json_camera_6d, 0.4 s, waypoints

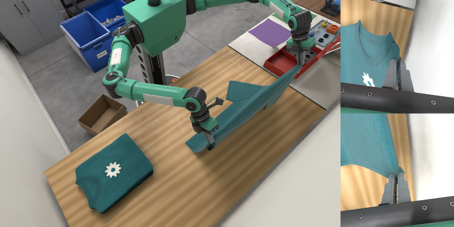R 166 108 840, 37 76 53, 52 30 -80, 4. L 657 -258 1016, 36 77 53, 52 31 -80, 5. Base. Camera 1900, -7 -51 -86
{"right": {"position": [0.166, 0.108, 0.840], "rotation": [0.766, -0.574, 0.288, 0.524, 0.301, -0.797], "gripper": 0.004}, "left": {"position": [0.657, -0.258, 1.016], "rotation": [0.776, -0.564, 0.282, 0.515, 0.309, -0.799], "gripper": 0.005}, "base": [0.000, 0.000, 0.000]}

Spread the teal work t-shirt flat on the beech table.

{"right": {"position": [0.173, 0.091, 0.792], "rotation": [0.766, -0.575, 0.287, 0.482, 0.220, -0.848], "gripper": 0.003}, "left": {"position": [0.663, -0.275, 0.967], "rotation": [0.777, -0.564, 0.281, 0.473, 0.228, -0.851], "gripper": 0.002}, "base": [0.000, 0.000, 0.000]}
